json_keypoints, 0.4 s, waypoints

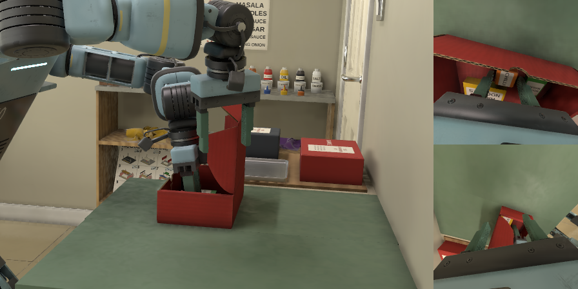R 615 -181 980, 1 17 -99, -85 -52 -10, 70. L 538 -19 819, 17 0 -98, -1 100 0, 51. Base. Camera 734 -1217 1192, -13 97 -20, 99 14 4
{"right": {"points": [614.0, -201.9, 1098.3, 653.8, -158.0, 984.6, 577.1, -204.8, 975.5]}, "left": {"points": [516.8, -19.1, 936.8, 537.1, 16.0, 818.4, 538.0, -54.7, 818.7]}, "base": [0.0, 0.0, 0.000]}

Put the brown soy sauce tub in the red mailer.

{"right": {"points": [613.8, -201.7, 1098.5, 653.6, -157.8, 984.8, 576.9, -204.6, 975.7]}, "left": {"points": [500.4, -8.1, 1000.9, 520.5, 26.9, 882.5, 521.4, -43.7, 882.9]}, "base": [0.1, -0.2, 0.000]}
